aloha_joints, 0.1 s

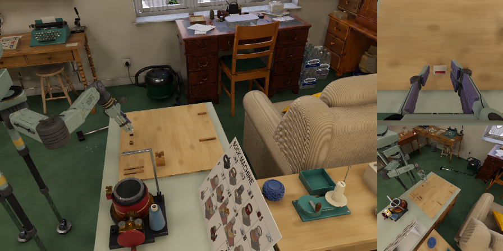R joints 55 99 -88 132 -110 81 81, 687 70 83, 46 -1 -89, -2 -100 0, 48. Torso joints 610. Base. Camera 835 -1188 942, 11 80 -59, 98 -17 -5
[0.960, 1.719, -1.538, 2.307, -1.915, 1.405, 1.419, 0.40, 0.610, 0.000, 0.000, 0.000]

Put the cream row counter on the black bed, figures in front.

[0.960, 1.691, -1.596, 2.315, -1.980, 1.382, 1.428, 0.40, 0.610, 0.000, 0.000, 0.000]
